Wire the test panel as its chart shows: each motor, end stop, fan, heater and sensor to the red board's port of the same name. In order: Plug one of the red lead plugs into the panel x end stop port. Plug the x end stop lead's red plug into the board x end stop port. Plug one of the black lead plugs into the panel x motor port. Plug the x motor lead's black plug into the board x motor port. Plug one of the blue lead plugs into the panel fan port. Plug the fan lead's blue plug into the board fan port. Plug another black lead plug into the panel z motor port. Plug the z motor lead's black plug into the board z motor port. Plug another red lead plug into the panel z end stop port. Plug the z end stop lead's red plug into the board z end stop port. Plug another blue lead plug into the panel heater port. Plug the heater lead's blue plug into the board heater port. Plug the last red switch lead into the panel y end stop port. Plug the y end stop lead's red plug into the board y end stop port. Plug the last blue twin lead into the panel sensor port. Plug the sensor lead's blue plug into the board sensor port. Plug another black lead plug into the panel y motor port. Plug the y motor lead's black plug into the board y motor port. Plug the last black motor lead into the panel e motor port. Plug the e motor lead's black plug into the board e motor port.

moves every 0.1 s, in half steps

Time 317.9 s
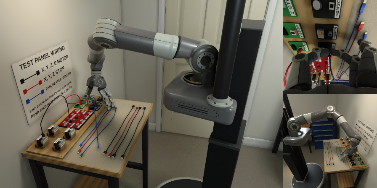C527 R429666542494597478596500473001t500487658i530594677m500510661r470594677e464549477

R502496505t500495500m500505500
R503488508i500515492m500505500r500514493
R506476514i500517491m500503499r500517491
R512460520i500517490r500517490
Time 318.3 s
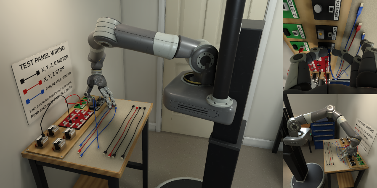C527 R430663544494597478596500473010t500482658i530605671m500516661r470604672e465547478

R529440513i500516489r500516489
R546424501i500514489r500514489
R559416490498498499500r500511491
R562418480496496498500i500505495
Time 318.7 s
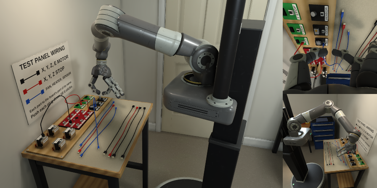C527 R439648545493597478596500473011t500482658i530622659m500516660r470621659e469535476

R557428464493492496500e526444466
R547442443491486495500
R528468420489484495500
R510494402488484494500i500501500
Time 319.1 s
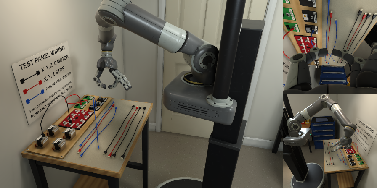C527 R449635533497596473598498481011t500482658i530624657m500516660r470624657e474523467

R500508394488484494500r500501500
R498512395488484496500e512492450
R497512397488484496500e511496452
R495512396488484496500e514496455
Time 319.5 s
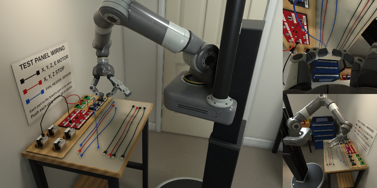C527 R449638509504594465600494493011t500482658i530625657m500516660r470625657e477521455

R496512399488484496500
R497514397488484496500
R497518397488484496500
R496526399488484496500
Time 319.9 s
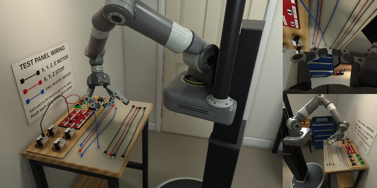C527 R448641487511590459599491506011t500482658i530625657m500516660r470625657e481520447

R496540408488484496500e498522470
R497554415488486496500e490534472
R496566421490486497500e483542480
R496570428490486497500e481548481
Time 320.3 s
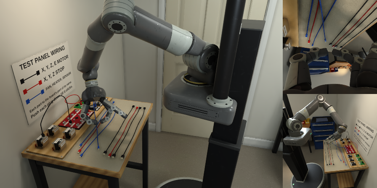C527 R447650469518587454598489517011t500482658i530625657m500516660r470625657e479527440

R497562440
R500548453
R501532467
R500518482
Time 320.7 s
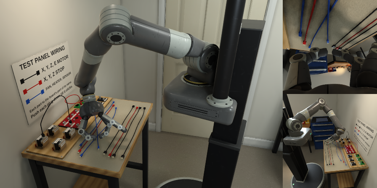C527 R447663456521585452597488522011t500482658i530625657m500516660r470625657e477534437

R497508492
R499502497
hold
hold
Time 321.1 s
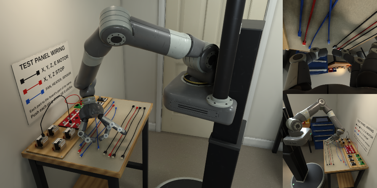C527 R446664455521585452597489522011t500482658i530625657m500516660r470625657e477534436

R501520503m500499500
R501538503t500504498i500499501m500494497r500499501
R502540501t500503500i500499500m500497500r500500499
R500528500t500505498i500498502m500493497r500498501
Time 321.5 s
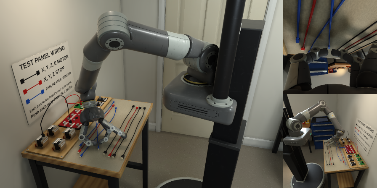C527 R446670455521585452597489522005t500484657i530624657m500513659r470624658e475539437

R500518500t500501500i500500499m500501501r500501499
R500510500i500504496
R500506500t500499501i500504496
Rm500503503
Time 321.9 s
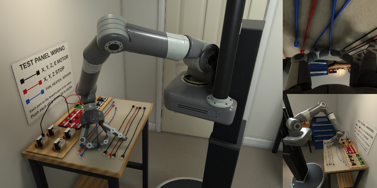C527 R446673455521585452597489522004t500485658i530621660m500512658r470625656e474541437

hold
Ri500505495m500501501
Ri500505494
Rt500499501i500506493
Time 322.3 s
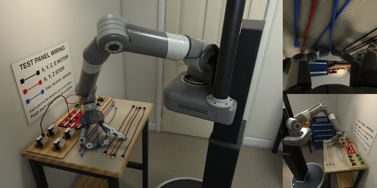C527 R446673455521585452597488522005t500485657i530622659m500514661r470625657e474541437

Ri500506493m500499499
Rt500504501i500504496m500494500
Ri500503497m500494500
Rm500495500
